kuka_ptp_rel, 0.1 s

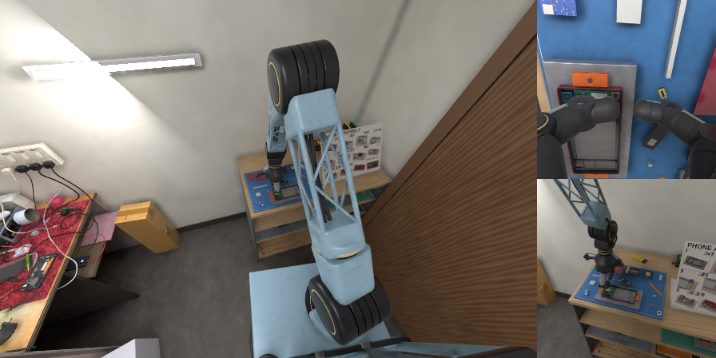R joints -15 37 -9 115 11 27 -10, 648 78 50, 2 0 -100, 99 15 2, 13, tips 0 -19 158, 30 124 157, 0 17 160, -30 124 157. Torso joints 522. Camera 18 193 851, 65 -9 -75, -13 -99 0

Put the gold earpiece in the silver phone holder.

PTP_REL {A1 -0.11, A2 -0.48, A3 -0.14, A4 0.00, A5 -0.13, A6 0.49, A7 0.11}
GRIP(15.6)
SET_thumb({thumb_x 0.0, thumb_y -1.4, thumb_z -0.3})
SET_middle({middle_x 0.0, middle_y 1.6, middle_z 0.0})
